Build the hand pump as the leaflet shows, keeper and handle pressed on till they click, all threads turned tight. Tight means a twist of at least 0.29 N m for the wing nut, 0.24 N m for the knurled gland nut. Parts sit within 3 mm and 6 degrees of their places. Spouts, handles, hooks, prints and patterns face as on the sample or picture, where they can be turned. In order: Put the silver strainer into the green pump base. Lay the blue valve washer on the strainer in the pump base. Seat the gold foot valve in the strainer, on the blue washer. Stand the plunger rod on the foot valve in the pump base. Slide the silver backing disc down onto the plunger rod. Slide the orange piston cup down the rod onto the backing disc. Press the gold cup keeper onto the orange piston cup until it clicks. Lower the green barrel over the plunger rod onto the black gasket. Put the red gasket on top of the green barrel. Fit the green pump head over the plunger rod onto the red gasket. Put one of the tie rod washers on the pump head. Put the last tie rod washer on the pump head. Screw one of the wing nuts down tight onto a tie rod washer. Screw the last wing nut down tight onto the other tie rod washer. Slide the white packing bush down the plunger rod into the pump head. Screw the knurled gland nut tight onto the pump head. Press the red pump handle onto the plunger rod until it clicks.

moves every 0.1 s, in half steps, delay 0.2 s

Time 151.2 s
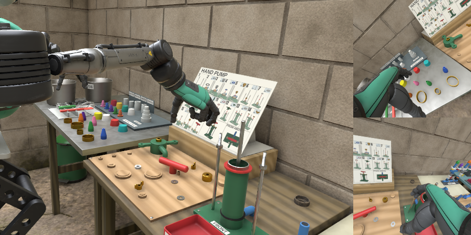C516 R513553448498591541600499508079t515498625i523593625m507593625r490541565l479539560e446512350 L390563575500600500419500441096t515512623i521394624m504394625r488393622l472396602e299558547

R472520597502466501500t500501500
R475522599502466501500m500501500
R478524598503466499500e545556566
R478526598503464499500e540548570
R479528596503464499500i500500499e536542577
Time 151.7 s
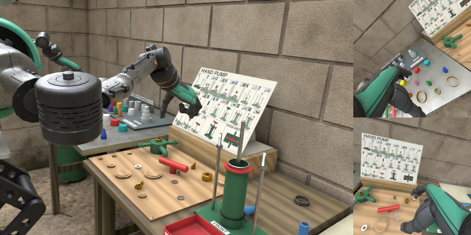C516 R504558475485591539593499538076t515501625i523593626m506592625r490541566l479539559e461528364 L390563575500600500419500441096t515512623i521394624m504394625r488393622l472396602e299558547

R480532597503464499500
R480534597503464499500
R481538596502466501500
R484540595503468502500
R485542593504468500500
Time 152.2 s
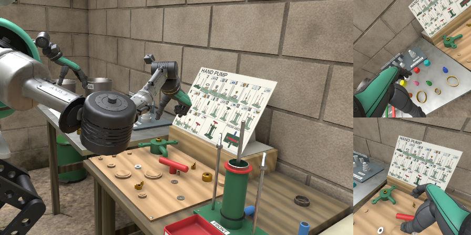C516 R498567501472590533574498567076t515502625i523593625m506593625r490541566l479539559e470540386 L390563575500600500419500441096t515512623i521394624m504394625r488393622l472396602e299558547

R485546593503470499500
R486550591503472499500
R488554588503474499500
R489558586503478499500
R490558585503484499500
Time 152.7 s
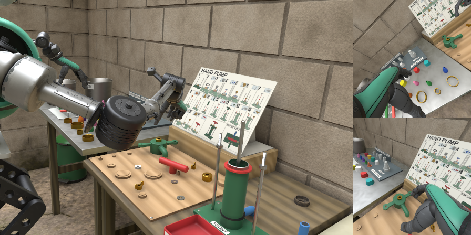C516 R493580527463589525551498586076t515502625i523593625m506593625r490541566l479539559e471548412 L390563575500600500419500441096t515512623i521394624m504394625r488393622l472396602e299558547

R491558583501488498500
R492558574
R494554559
R497546533
R503534511
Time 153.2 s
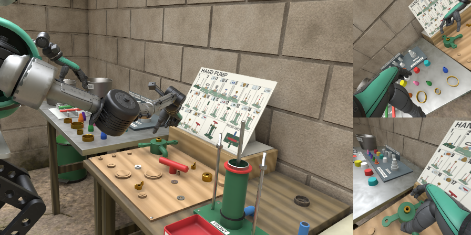C516 R489596549459589520539498592076t515502625i523593625m506593625r490541566l479539559e464550439 L390563575500600500419500441096t515512623i521394624m504394625r488393622l472396602e299558547

R504520500
hold
R501500498500500500500
R501500498
hold
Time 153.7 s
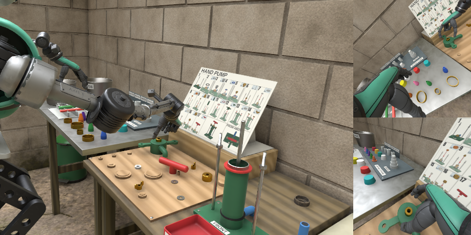C516 R489602552460589520540497592076t515502625i523593625m506593625r490541566l479539559e460551446 L390563575500600500419500441096t515512623i521394624m504394625r488393622l472396602e299558547

R500502500
R500514500499500502500
R501528498498500503500
R500534500
R500534500
R500532500
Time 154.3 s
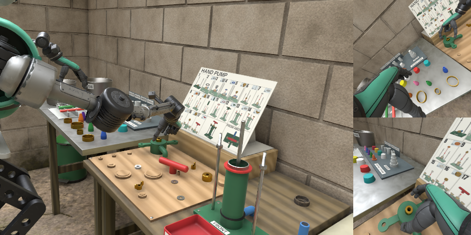C516 R489605551459589520540498592076t515502625i523593625m506593625r490541566l479539559e458551448 L390563575500600500419500441096t515512623i521394624m504394625r488393622l472396602e299558547

R501528498
R500516500
hold
hold
Rt500501499i500496500m500497500
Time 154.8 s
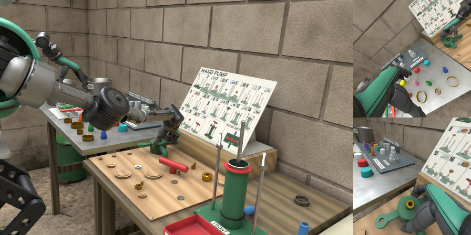C516 R489613551458589519540499592076t515502625i523593625m506593625r490541566l479539559e455551452 L390563575500600500419500441096t515512623i521394624m504394625r488393622l472396602e299558547

Rt500503499i500494500m500495500
Rt500504500i500494500m500495500
Rt500506500i500494500m500495500
Rt500506500i500499500m500495500
Rt500501500m500495500
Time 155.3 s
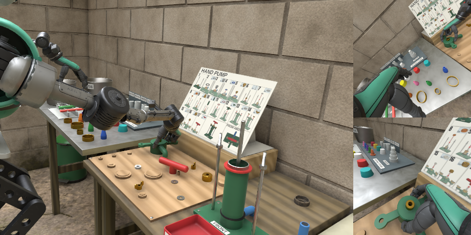C516 R489613551458589519540499592067t515505624i523587625m506588625r490541566l479539559e455551452 L390563575500600500419500441096t515512623i521394624m504394625r488393622l472396602e299558547

Rt500509500i500495500
Rt501528497i499485499m500488498r500500498l500500498
Rt503545490i498477497m499481495r500500497
Rt504549487i498475497m499478494l500500497
R500496500t504549486i498473496m499476494r500500497
R501478498i498472496r500500497l501500498
R501458494500502500500m500476494l501501498
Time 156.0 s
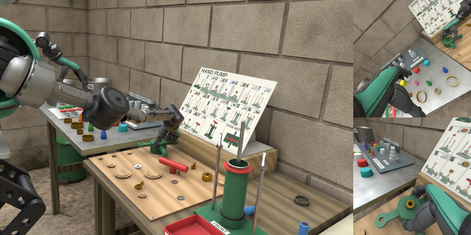C516 R489613551458589519540499592061t515508624i524586625m506585625r490541563l479539557e455551452 L390563575500600500419500441096t515512623i521394624m504394625r488393622l472396602e299558547

R511440474498508499500r500500497l500501498e544502433
R519430451500512500500e552498410
R525426433500516500500r500501497l500500498
R527424426499518502500
R528424424499520502500l500501498
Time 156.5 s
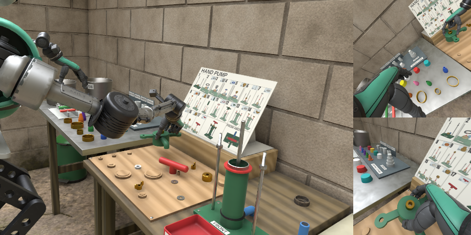C516 R492599544461589522546498589061t515508624i524585625m506584625r490541559l479540554e463552439 L390563575500600499419500441096t515512623i521394624m504394625r488393622l472396602e299558547

R530424425502524501500r499501499
R530426425499526502500
R531426423499526502500
R533426424499526502500
R534430422499528502500e507466428
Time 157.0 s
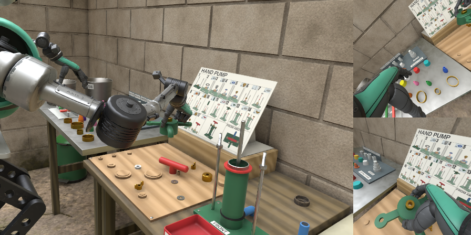C516 R500579524466589530564499576061t515508624i524585625m506584625r490542557l478541552e471548414 L390563575500600499419499441096t515512623i521394624m504394625r488393622l472396602e299558547

R535430421500530500500
R536432419500530500500
R536434419499530502500
R537438420499530502500
R538438418499530502500
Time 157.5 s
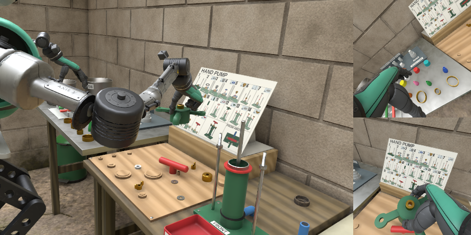C516 R509561503475589539583499556061t515508624i524585625m506584625r490542557l478541552e473540394 L390563575500600499419500441096t515512623i521394624m504394625r488393622l472396602e299558547

R539440416499530502500
R541442417498530499500
R541444417498530499500
R539448416499530502500
R539452414499528502500e482468459
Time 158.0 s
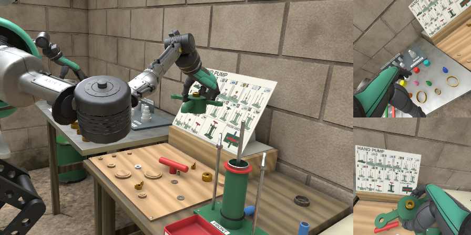C516 R520546481487589544595499530061t515508624i524585625m506584625r490542557l478541552e470532380 L390563575500600500419500441096t515512623i521394624m504394625r488393622l472396602e299558547

R541456413500528500500
R542458411500526500500
R542466408497524501500
R543470407497524501500
R541480406500522500500
